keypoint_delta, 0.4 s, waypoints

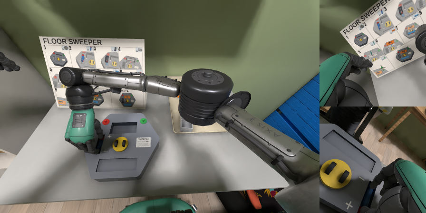R -201 394 175, 0 100 0, 5 0 -100, 22, tips 15 20 124, 15 70 125, 6 43 74, -10 40 66, -22 39 60. L -353 163 210, 0 100 0, 13 0 -99, 96, tips 15 12 123, 21 -106 124, 4 -106 125, -13 -107 122, -28 -104 102. Base. Head -7 37. Camera 448, 2 75 66, 100 -2 0

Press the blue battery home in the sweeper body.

R499512501501501495500501507t500505499i500498500m500500499r500500499l501500500 L498501502501500500501501500 B500500500
